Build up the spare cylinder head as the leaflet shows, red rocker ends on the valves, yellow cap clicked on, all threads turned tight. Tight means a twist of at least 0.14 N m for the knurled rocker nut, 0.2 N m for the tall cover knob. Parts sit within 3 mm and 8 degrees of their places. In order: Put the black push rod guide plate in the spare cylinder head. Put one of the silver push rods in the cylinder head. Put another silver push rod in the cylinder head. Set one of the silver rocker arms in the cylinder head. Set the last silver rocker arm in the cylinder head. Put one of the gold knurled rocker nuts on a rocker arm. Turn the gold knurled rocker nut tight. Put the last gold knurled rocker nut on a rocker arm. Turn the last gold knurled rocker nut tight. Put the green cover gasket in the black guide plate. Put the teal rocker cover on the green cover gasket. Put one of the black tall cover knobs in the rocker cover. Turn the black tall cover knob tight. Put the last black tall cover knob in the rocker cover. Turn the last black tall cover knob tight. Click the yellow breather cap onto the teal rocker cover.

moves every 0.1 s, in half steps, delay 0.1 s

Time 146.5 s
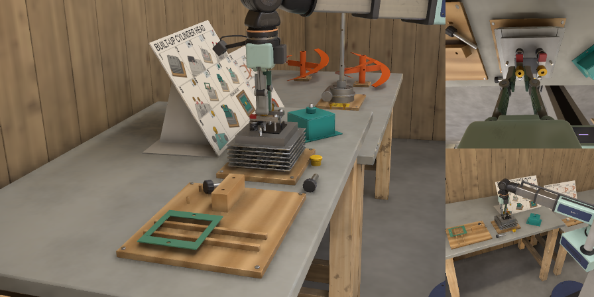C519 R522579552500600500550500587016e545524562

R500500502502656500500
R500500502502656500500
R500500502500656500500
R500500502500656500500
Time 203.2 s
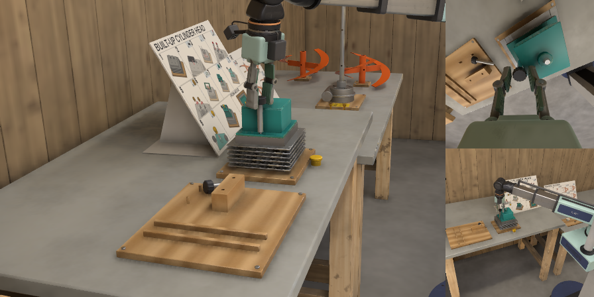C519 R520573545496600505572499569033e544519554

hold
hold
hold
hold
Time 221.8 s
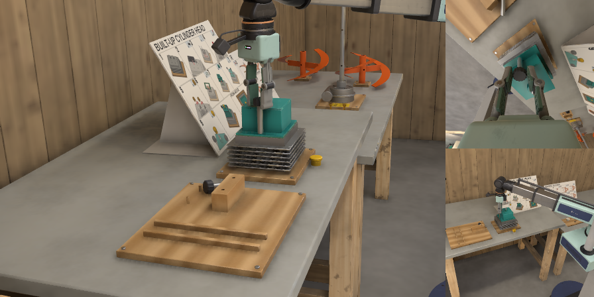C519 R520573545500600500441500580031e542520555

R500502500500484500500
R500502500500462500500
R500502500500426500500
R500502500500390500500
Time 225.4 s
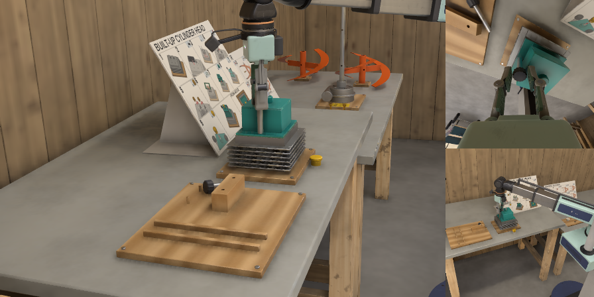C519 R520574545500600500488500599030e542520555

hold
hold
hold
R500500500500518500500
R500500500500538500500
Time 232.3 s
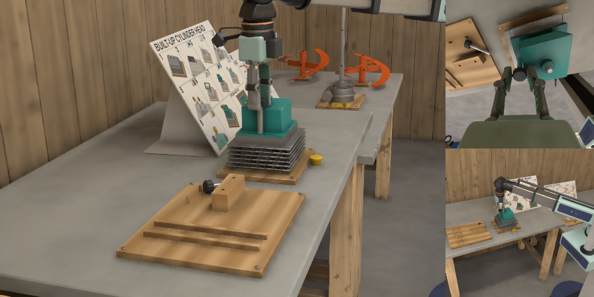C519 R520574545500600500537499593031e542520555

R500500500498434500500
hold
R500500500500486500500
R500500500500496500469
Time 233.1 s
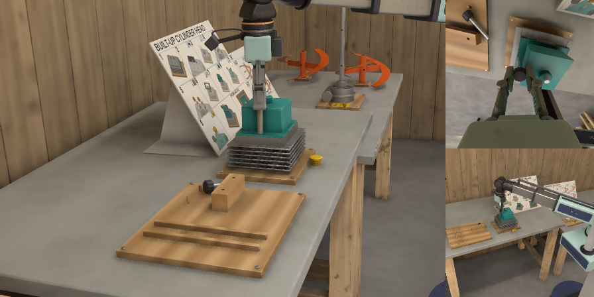C519 R520574545500600500509500600022e542520555

hold
R500500500500516500500
R500500500500538500500
R500500500500576500500
R500500500500610500500
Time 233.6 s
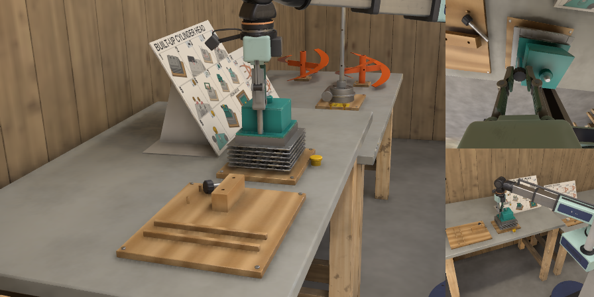C519 R520574545500600500520500598022e542520555

R500500500500634500500
R500500500502644500500
R500500500502650500500
R500500500502652500500
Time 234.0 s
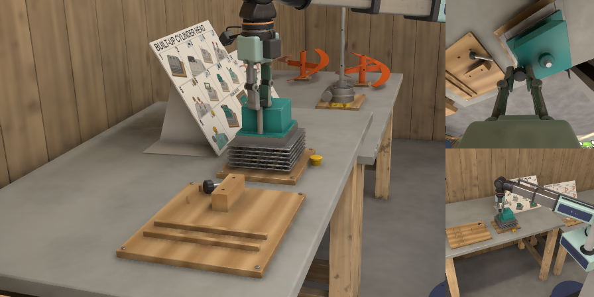C519 R520574545500600500584500554022e542520555

R500500500502652500500
R500500500500652500500
R500500500500652500500
R500500500500654500500
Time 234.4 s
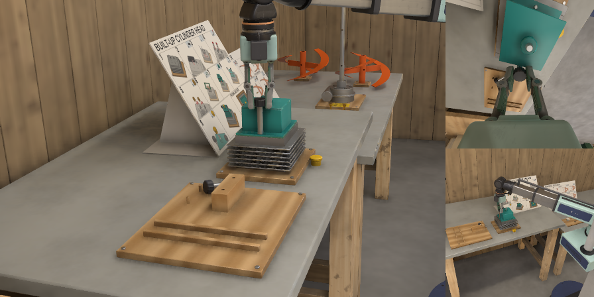C519 R520574545500600500597500476022e542520555

R500500500500654500500
R500500500500654500500
R500500500500652500500
R500500500500652500500
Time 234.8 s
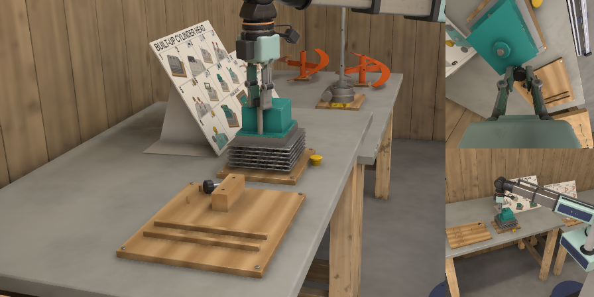C519 R520574545500600500557500418022e542520555

R500500500500652500500
R500500500500654500500
R500500500500654500500
R500500500500654500500
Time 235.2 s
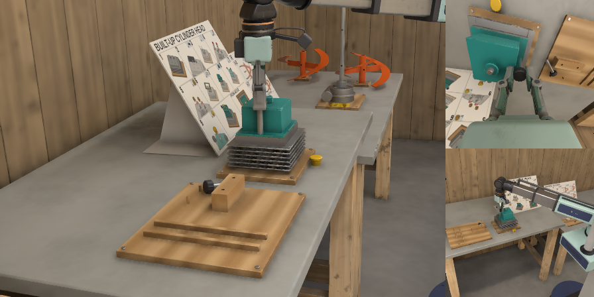C519 R520574545500600500479500402022e542520555

R500500500500654500500
R500500500500654500500
R500500500500654500500
R500500500500652500500
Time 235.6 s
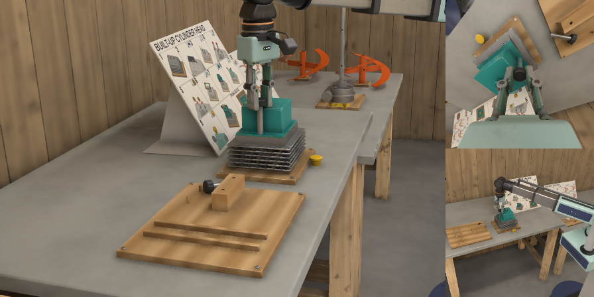C519 R520574545500600500410500457023e542520555

R500498500500632500500
R500498500500606500500
R500498500500570500500
hold
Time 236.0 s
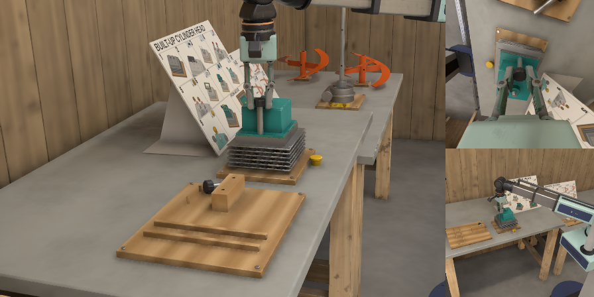C519 R520574545500600500401500517023e542520555

hold
hold
hold
hold
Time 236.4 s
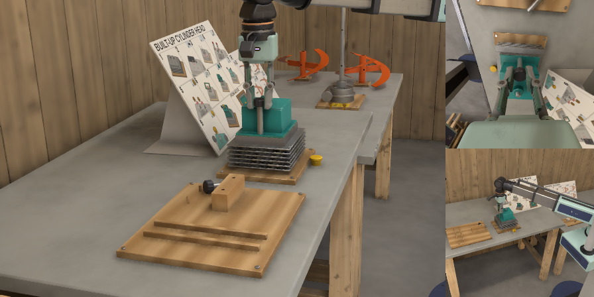C519 R520574545500600500403500524022e542520555

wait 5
R500498500500518500500
R500498500500536500500
R500498500500554500500
R500498500500562500500
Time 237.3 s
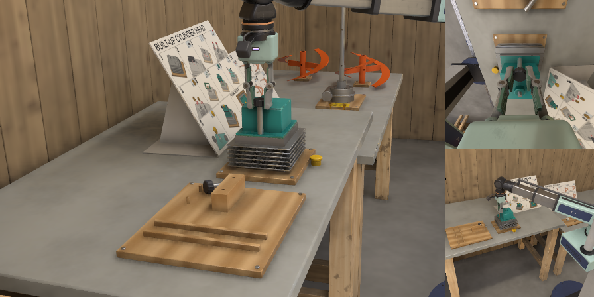C519 R520574545500600500407500537022e542520555

R500498500500550500500
hold
hold
hold
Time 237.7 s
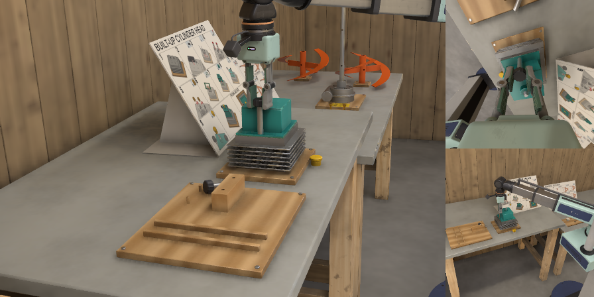C519 R520574545500600500416500555022e542520555

hold
hold
R500498500500502500511
hold
hold
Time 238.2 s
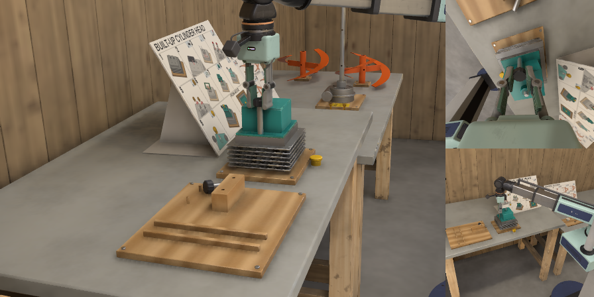C519 R520574545500600500417500556031e542520555

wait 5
R500502500
hold
hold
hold
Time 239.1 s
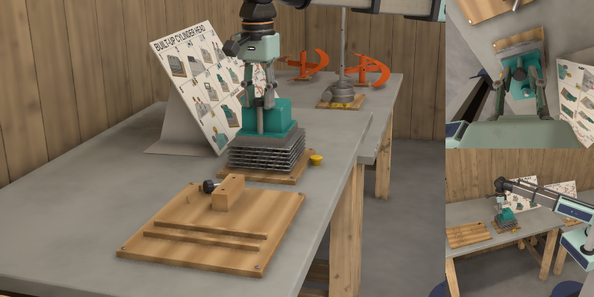C519 R520574545500600500417500556033e542520555

R500494500
R500484500500498500500
R498470496500492500500
R493458492498484500500
R487454485496466502500
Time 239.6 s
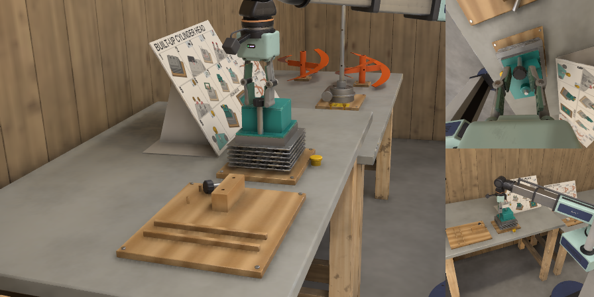C519 R520571545500600500416500554033e542517555

R478458478494446502500
R472474470490424503500
R465490463488410503500
R463506459486400501500
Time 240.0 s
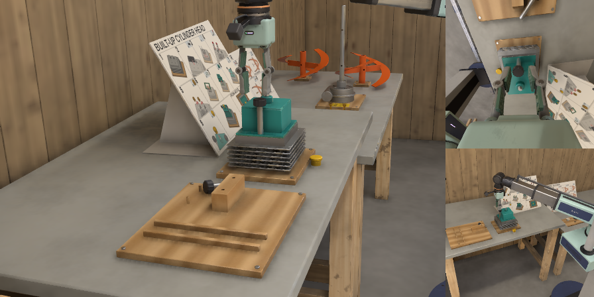C519 R516565541500600496404501528033e538513553

R463518457484396501500
R463526457484392499500
R463532457486392497500
R463536457486392495500
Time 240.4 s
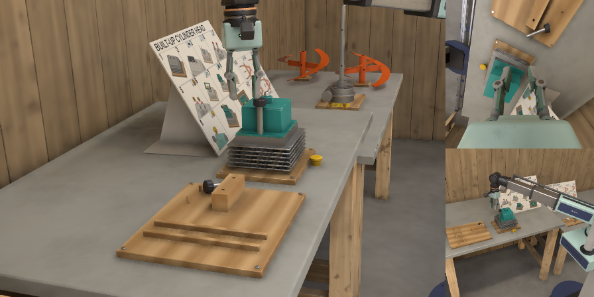C519 R511568535504599489404501472033e530516550

R463536457487392491500
R463536457487392491500
R463538457489392489500
R463540459491392489500
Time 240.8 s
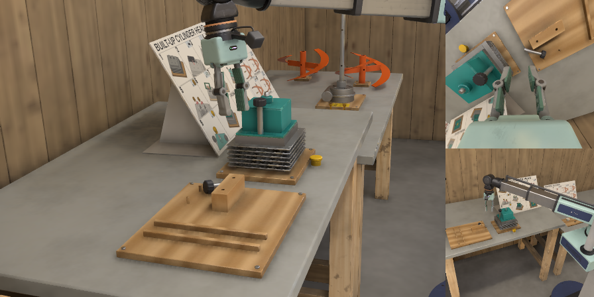C519 R505574528515598488435501424033e517521544

R463542459493392486500
R463546459497394486500
R463550459499394486500
R465556463499402486500
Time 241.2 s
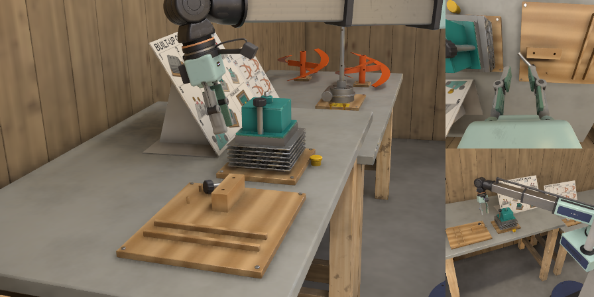C519 R499580521527596497488501401033e505528532

R468562468501410486500
R474562474501430490500
R483558481502450494500
R489546489502470496500
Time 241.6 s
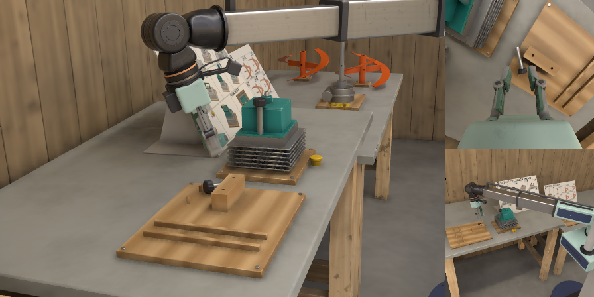C519 R494590516532594511533500406033e498537521

R496532494
hold
hold
R500504500
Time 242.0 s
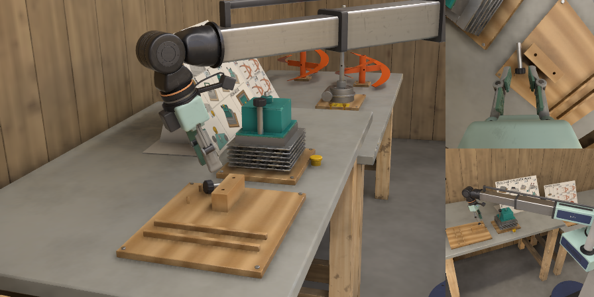C519 R493595515532594515542500409033e497541519

hold
hold
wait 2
R500504500500498500496
R500510500
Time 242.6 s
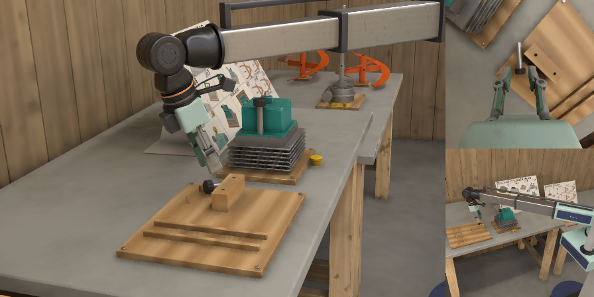C519 R493595515532594515542500409033e497541519

R500520500
R500528500500498500500
R502534500
R502538500
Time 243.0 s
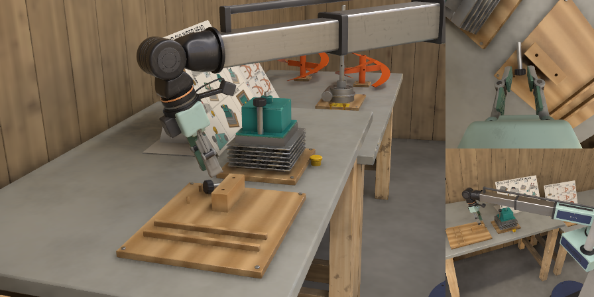C519 R493598515531594515543500410029e497545519

R502538500500498500500
R500536500
R500528500
R500520500
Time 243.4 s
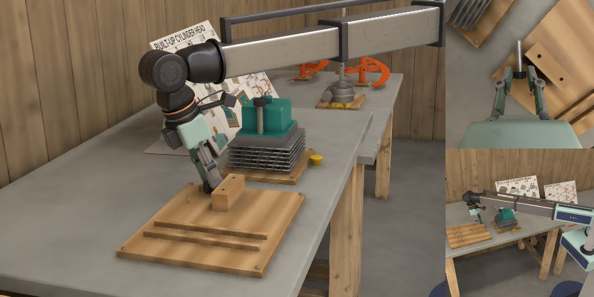C519 R494604515531594515544500410029e498550518

hold
hold
hold
R500500500500500500471
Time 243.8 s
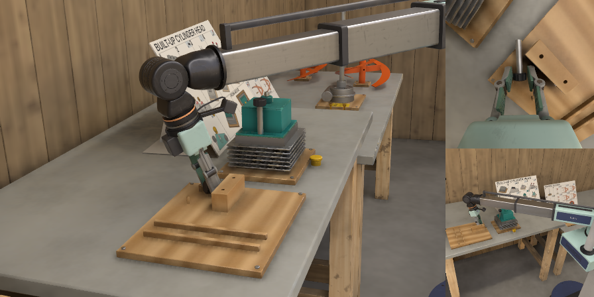C519 R494606515531594515544500410029e498551518

hold
hold
hold
hold
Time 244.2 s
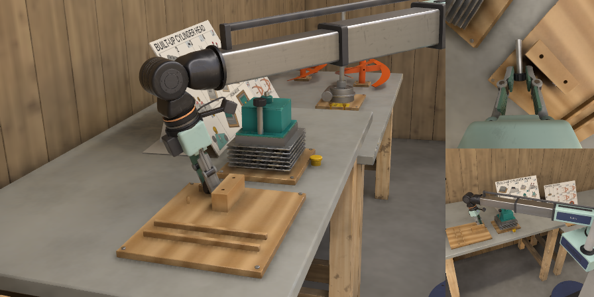C519 R494606515531594515544500410022e498551518

hold
R500494500
R500484500
R500466500
R500448500
R500430502
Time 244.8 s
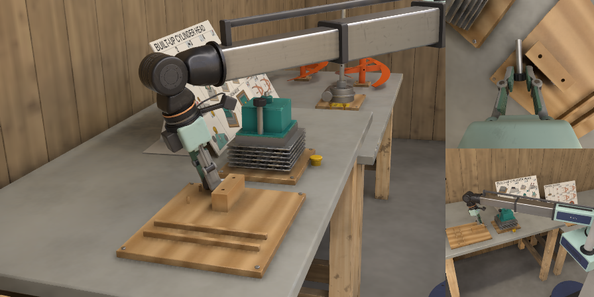C519 R494602515531594515544500410022e498547518

R500416502498500502500
R503402508498498504500
R507392514495494508500
R514386525491488515500
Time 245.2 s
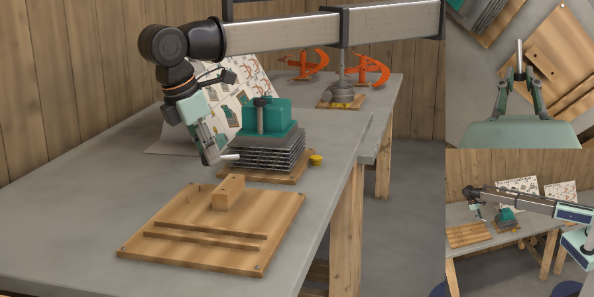C519 R494587516529595515545500411022e499534520

R523384538488480523500
R532388556480472534500
R539398571473466542500
R546410583465460547500
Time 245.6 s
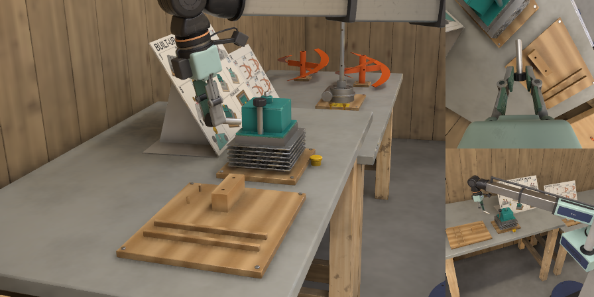C519 R498570523513599508556499417022e513517530

R553422590460456549500
R555432594454454550500
R557438596451452548500
R559440596447452546500
